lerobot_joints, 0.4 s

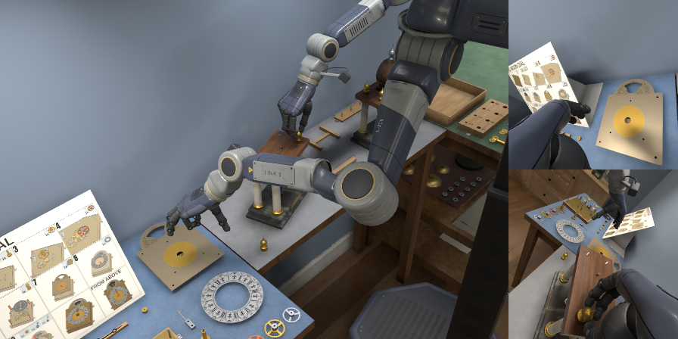R joints 11 73 -105 77 85 -35 -15, 445 111 1036, 1 0 -100, 17 98 0, 11, tips 11 33 123, 24 65 125, 5 53 121, -10 43 56, -22 42 50. L joints 89 59 -100 80 37 -45 39, 469 507 992, 0 0 -100, -87 -49 0, 96, tips 13 16 122, 22 -115 120, 4 -116 123, -14 -114 119, -21 -38 54. Torso joints 795. Base. Camera -210 1108 1889, 49 -60 -63, -80 -59 -7
{"right_j1.pos": 10.7, "right_j2.pos": 72.9, "right_j3.pos": -105.1, "right_j4.pos": 77.1, "right_j5.pos": 84.8, "right_j6.pos": -35.5, "right_j7.pos": -14.7, "right_grip.pos": 12, "right_thumb_x.pos": 11.0, "right_thumb_y.pos": 32.6, "right_thumb_z.pos": 122.8, "right_index_x.pos": 23.5, "right_index_y.pos": 65.1, "right_index_z.pos": 124.9, "right_middle_x.pos": 5.1, "right_middle_y.pos": 52.9, "right_middle_z.pos": 121.2, "right_ring_x.pos": -9.9, "right_ring_y.pos": 42.6, "right_ring_z.pos": 55.9, "right_little_x.pos": -22.0, "right_little_y.pos": 41.9, "right_little_z.pos": 50.5, "left_j1.pos": 89.0, "left_j2.pos": 58.6, "left_j3.pos": -100.2, "left_j4.pos": 80.1, "left_j5.pos": 36.7, "left_j6.pos": -44.8, "left_j7.pos": 39.1, "left_grip.pos": 100, "left_thumb_x.pos": 13.3, "left_thumb_y.pos": 15.8, "left_thumb_z.pos": 121.6, "left_index_x.pos": 22.0, "left_index_y.pos": -115.3, "left_index_z.pos": 120.0, "left_middle_x.pos": 4.2, "left_middle_y.pos": -116.3, "left_middle_z.pos": 123.5, "left_ring_x.pos": -13.8, "left_ring_y.pos": -114.2, "left_ring_z.pos": 119.0, "left_little_x.pos": -20.9, "left_little_y.pos": -37.6, "left_little_z.pos": 54.3, "t1.pos": 795.1, "forward.pos": 0.0, "left.pos": 0.0, "turn_left.pos": 0.0}

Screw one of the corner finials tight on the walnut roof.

{"right_j1.pos": 7.9, "right_j2.pos": 69.1, "right_j3.pos": -96.8, "right_j4.pos": 67.5, "right_j5.pos": 101.4, "right_j6.pos": -48.4, "right_j7.pos": -50.2, "right_grip.pos": 14, "right_thumb_x.pos": 11.1, "right_thumb_y.pos": 32.8, "right_thumb_z.pos": 122.9, "right_index_x.pos": 23.5, "right_index_y.pos": 62.2, "right_index_z.pos": 124.8, "right_middle_x.pos": 5.1, "right_middle_y.pos": 58.4, "right_middle_z.pos": 123.6, "right_ring_x.pos": -10.0, "right_ring_y.pos": 42.4, "right_ring_z.pos": 56.2, "right_little_x.pos": -21.7, "right_little_y.pos": 41.9, "right_little_z.pos": 50.4, "left_j1.pos": 89.0, "left_j2.pos": 58.6, "left_j3.pos": -100.1, "left_j4.pos": 80.2, "left_j5.pos": 36.6, "left_j6.pos": -44.9, "left_j7.pos": 39.2, "left_grip.pos": 100, "left_thumb_x.pos": 12.7, "left_thumb_y.pos": 16.2, "left_thumb_z.pos": 121.6, "left_index_x.pos": 21.9, "left_index_y.pos": -117.5, "left_index_z.pos": 118.8, "left_middle_x.pos": 4.4, "left_middle_y.pos": -117.2, "left_middle_z.pos": 123.6, "left_ring_x.pos": -13.7, "left_ring_y.pos": -114.5, "left_ring_z.pos": 118.9, "left_little_x.pos": -21.0, "left_little_y.pos": -37.0, "left_little_z.pos": 54.8, "t1.pos": 795.1, "forward.pos": 0.0, "left.pos": 0.2, "turn_left.pos": 0.0}
